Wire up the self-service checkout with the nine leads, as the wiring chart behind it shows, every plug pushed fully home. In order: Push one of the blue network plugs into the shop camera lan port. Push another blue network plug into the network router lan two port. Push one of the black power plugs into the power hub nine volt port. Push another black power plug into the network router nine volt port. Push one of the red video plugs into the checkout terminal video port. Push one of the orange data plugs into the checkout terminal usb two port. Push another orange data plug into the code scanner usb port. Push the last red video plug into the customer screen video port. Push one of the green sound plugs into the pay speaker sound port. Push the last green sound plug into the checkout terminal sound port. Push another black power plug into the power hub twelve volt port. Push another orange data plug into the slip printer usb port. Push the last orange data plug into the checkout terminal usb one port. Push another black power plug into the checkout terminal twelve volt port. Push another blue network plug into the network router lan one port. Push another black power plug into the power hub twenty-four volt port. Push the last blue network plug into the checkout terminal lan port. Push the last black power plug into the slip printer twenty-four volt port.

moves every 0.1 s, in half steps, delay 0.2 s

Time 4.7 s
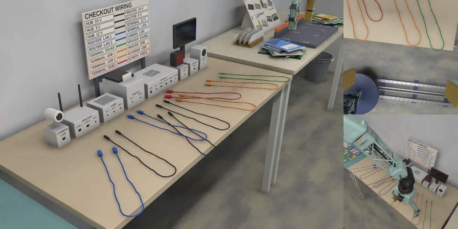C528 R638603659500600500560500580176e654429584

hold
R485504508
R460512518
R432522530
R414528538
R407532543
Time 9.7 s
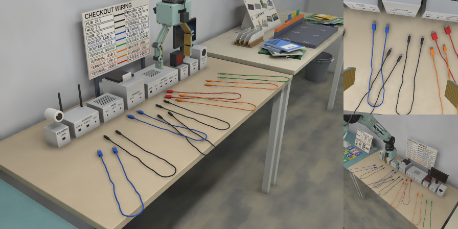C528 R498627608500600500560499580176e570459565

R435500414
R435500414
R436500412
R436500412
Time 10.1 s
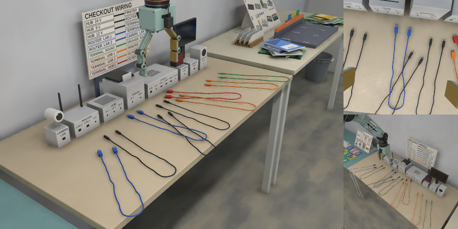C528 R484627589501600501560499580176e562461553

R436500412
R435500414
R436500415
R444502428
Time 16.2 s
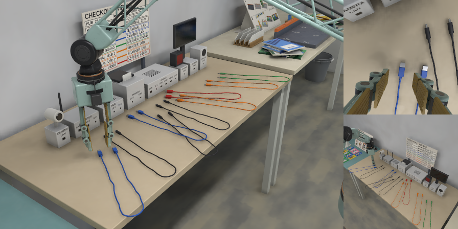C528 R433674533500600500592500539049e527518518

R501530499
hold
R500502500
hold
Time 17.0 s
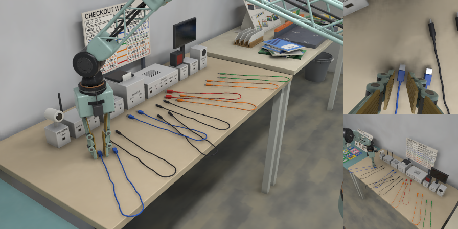C528 R434682533500600500592500539027e524523518

hold
hold
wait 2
R483482506500490500500
R467464513500478500500
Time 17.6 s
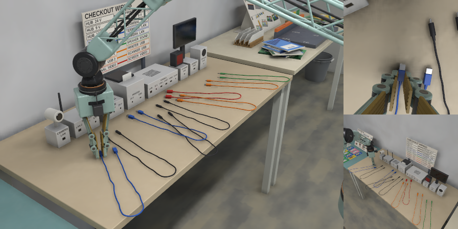C528 R434682533500600500592500539012e524523518

R453464519500470500500
R444480523500466500500
R439494526500466500500
R436498526500466503500
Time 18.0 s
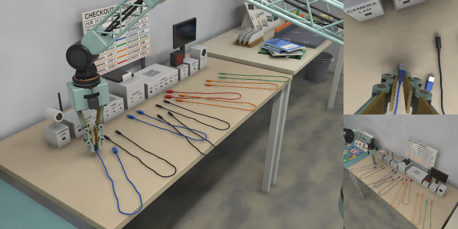C528 R427676535500600500586500552012e523525519

R436502526500466503500
R436506526502466504500
R443510524502474504500
R458510519502484504500
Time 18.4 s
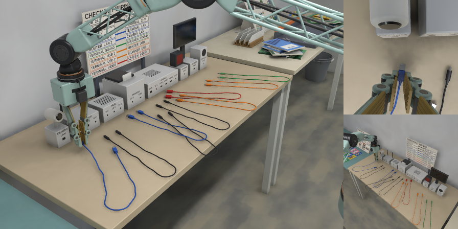C528 R414675541502600499570499572012e518541522

R476506511500492503500
hold
hold
hold
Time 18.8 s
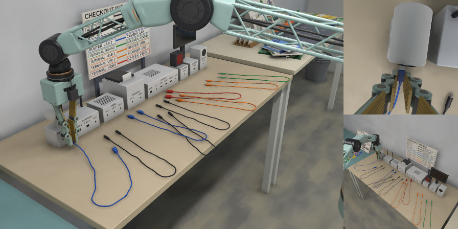C528 R405676545501600500559500581012e514554524

R496502504
R490502508
R489502509500500500500
R490500508
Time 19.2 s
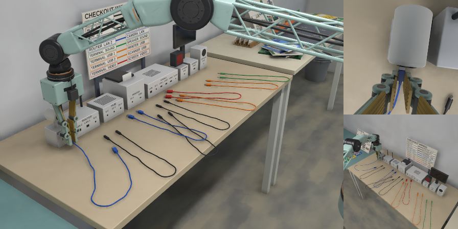C528 R405676545500600500559500581012e514554524

R492498506
R493500505
R494500503501500501500
hold
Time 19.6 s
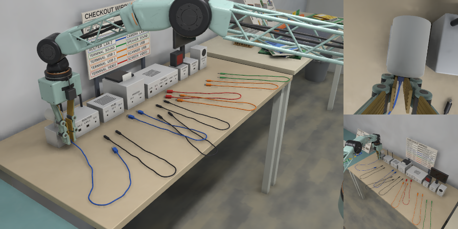C528 R403676547500600500559500581012e514559525

hold
R490500508
R484500512
R480500517
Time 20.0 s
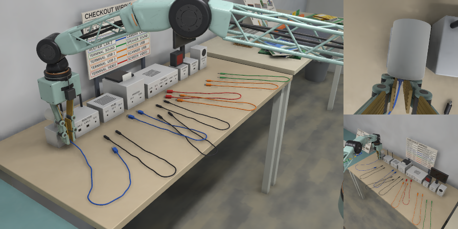C528 R402676547500600500559500581012e514559525

R477500517
hold
hold
R490502505
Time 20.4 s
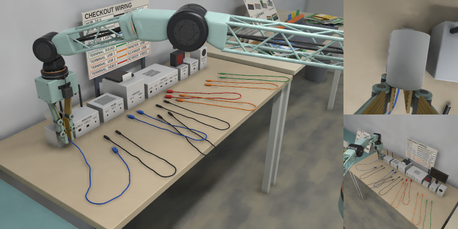C528 R400676548503600499559500581013e512571527

R500502500502500504510
R501502499502500504509
R503500500
hold
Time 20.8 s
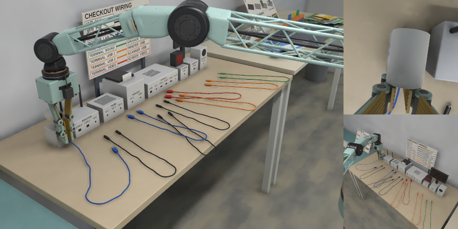C528 R400676548501600500559500581012e513565526

hold
R500500500
hold
hold
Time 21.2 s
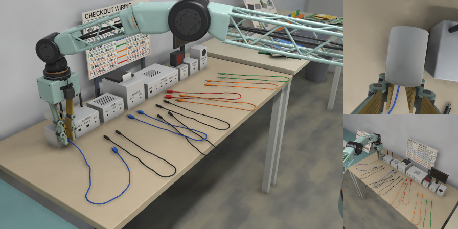C528 R401676548500600500559500581022e513562526

hold
R513474495500504500532
R529454491500508500500
R550456486500516500500
R564486486499522499500
